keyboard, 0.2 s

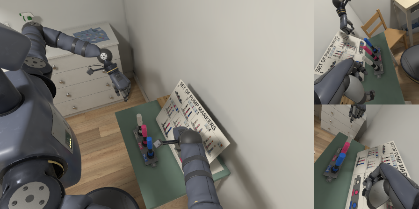R 67 727 437, 0 100 0, -8 0 100, 0, tips 21 44 92, 17 56 127, 6 43 82, -10 39 70, -22 38 61. L -203 727 733, 0 100 0, -70 0 72, 29, tips 15 -16 124, 15 -77 125, 7 -43 74, -10 -40 66, -21 -39 60. Camera 929, -2 73 68, 100 3 0

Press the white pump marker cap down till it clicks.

R> z78 thumb -3 -43 15 index 3 30 -5 middle -1 53 31 ring -3 48 44 little -4 25 41
